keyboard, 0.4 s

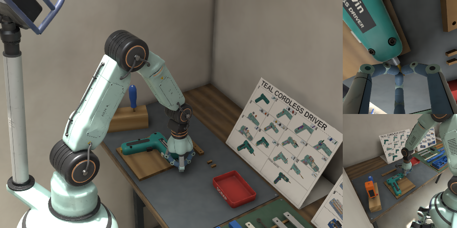R 34 1244 1346, 4 100 -6, 91 -6 -41, 5, tips 0 -10 132, 10 6 132, -9 3 132. Base. Camera 1263, 0 59 80, 100 0 0

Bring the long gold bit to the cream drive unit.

> a1 w2 x5 index 1 1 0
